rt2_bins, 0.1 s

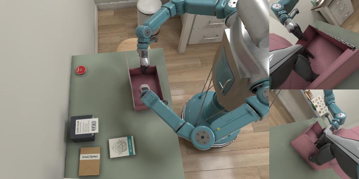R 552 -108 45, 21 15 -97, -7 99 14, 2, tips 15 34 124, 17 57 123, 6 46 60. L 562 48 16, 16 1 -99, -8 100 -1, 48, tips 12 -3 124, 13 -89 125, 6 -44 73. Base. Camera 603 563 1143, 0 -45 -89, -100 8 -4

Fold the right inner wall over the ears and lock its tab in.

0 128 126 129 134 128 128 254 128 128 128 128 128 128 128 128 128 128 128 128 128 128 128 122 128 128 128 128 128 128 128 128 128 128 128 128
